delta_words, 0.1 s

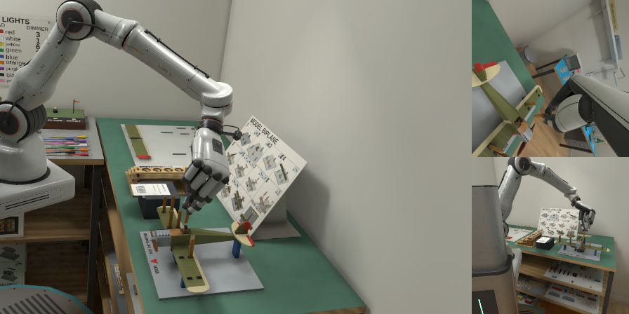R -23 598 1094, -41 89 -20, 46 1 -89, 0, tips 21 56 177, 23 77 178, 9 64 89, -14 61 79, -31 60 72. Base. Camera 793, 6 38 92, 99 -16 0

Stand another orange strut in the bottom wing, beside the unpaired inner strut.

R left 1 down 15 near 31 tipnear 4 cw 5 tipright 3t503517494i503482493m500500500r500500500l501500501 B500500500
